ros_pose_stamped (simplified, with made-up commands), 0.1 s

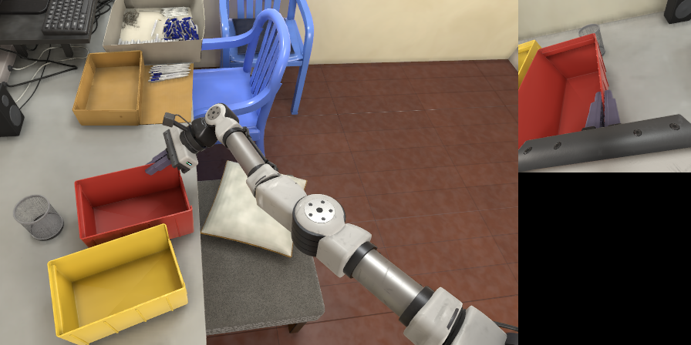R 1014 -126 864, 54 65 -54, 76 -65 -2, 3. Camera 572 226 1636, 22 -52 -82, -87 -49 8
pose: {position: {x: 1.0137, y: -0.1257, z: 0.8642}, orientation: {x: -0.799, y: -0.363, z: -0.431, w: 0.208}}
gripper: {position: 0.0030}

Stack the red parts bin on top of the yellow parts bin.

pose: {position: {x: 1.0137, y: -0.1255, z: 0.8682}, orientation: {x: -0.800, y: -0.366, z: -0.430, w: 0.204}}
gripper: {position: 0.0003}
